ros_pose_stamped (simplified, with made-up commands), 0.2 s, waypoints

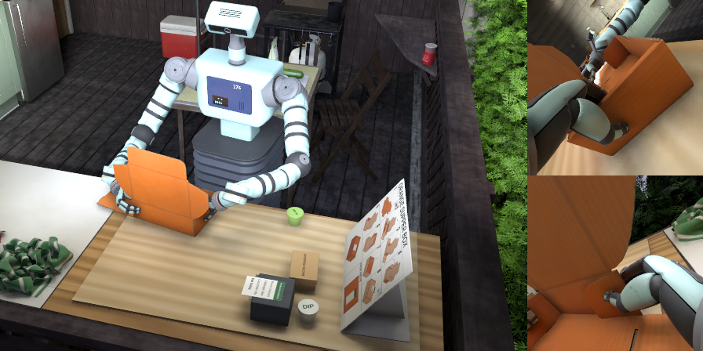R 585 -104 57, 2 97 -22, 100 -1 5, 0, tips 14 37 102, 17 50 105, 4 50 104. L 536 110 50, 0 -22 -98, 1 98 -22, 15, tips 13 -28 103, 17 -56 105, 3 -56 105. Base. Camera 1875 839 1263, -77 -30 -56, -38 92 4
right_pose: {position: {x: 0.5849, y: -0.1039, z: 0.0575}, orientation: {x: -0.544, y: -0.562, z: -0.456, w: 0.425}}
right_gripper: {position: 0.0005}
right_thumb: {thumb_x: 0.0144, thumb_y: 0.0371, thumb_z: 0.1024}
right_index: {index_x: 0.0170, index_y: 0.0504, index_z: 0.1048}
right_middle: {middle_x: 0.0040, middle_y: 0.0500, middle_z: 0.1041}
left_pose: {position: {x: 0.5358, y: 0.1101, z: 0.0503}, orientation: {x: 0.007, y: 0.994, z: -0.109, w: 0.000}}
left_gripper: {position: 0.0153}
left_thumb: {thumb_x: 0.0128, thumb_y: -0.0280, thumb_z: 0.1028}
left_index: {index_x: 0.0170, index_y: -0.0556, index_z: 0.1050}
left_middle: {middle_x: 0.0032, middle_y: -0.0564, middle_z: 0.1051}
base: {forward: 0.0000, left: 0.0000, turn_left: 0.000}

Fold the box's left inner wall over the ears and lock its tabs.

right_pose: {position: {x: 0.5836, y: -0.1029, z: 0.0505}, orientation: {x: -0.550, y: -0.557, z: -0.450, w: 0.430}}
right_gripper: {position: 0.0000}
right_thumb: {thumb_x: 0.0128, thumb_y: 0.0639, thumb_z: 0.0856}
right_index: {index_x: 0.0162, index_y: 0.0274, index_z: 0.0929}
right_middle: {middle_x: 0.0042, middle_y: 0.0397, middle_z: 0.0992}
left_pose: {position: {x: 0.5368, y: 0.1105, z: 0.0510}, orientation: {x: 0.007, y: 0.991, z: -0.135, w: 0.002}}
left_gripper: {position: 0.0003}
left_thumb: {thumb_x: 0.0160, thumb_y: -0.0500, thumb_z: 0.0932}
left_index: {index_x: 0.0166, index_y: -0.0369, index_z: 0.0980}
left_middle: {middle_x: 0.0037, middle_y: -0.0457, middle_z: 0.1012}
base: {forward: -0.0001, left: 0.0002, turn_left: 0.000}
